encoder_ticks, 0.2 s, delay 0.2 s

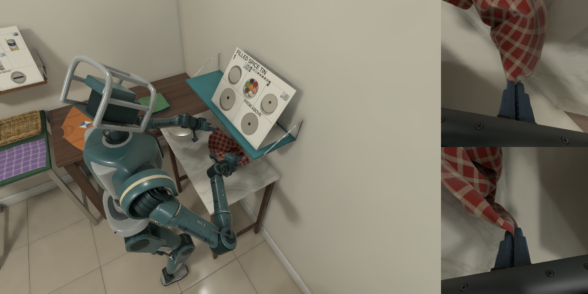R joints 41 37 -68 116 -2 -56 150, 520 -61 140, 84 33 -44, 39 19 90, 2. L joints 22 37 -35 123 10 -78 79, 510 194 146, 77 -2 -64, -33 84 -43, 2. Torso joints 427. Base. Camera 47 -676 1084, 34 58 -74, 87 -50 1
2511,2473,1278,3370,2028,1408,3760,2,2298,2469,1653,3450,2167,1161,2950,2,427,0,0,2048

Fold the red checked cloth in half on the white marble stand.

2534,2491,1309,3466,1974,1222,3770,0,2221,2445,1778,3501,2103,1248,3147,0,426,0,0,2048
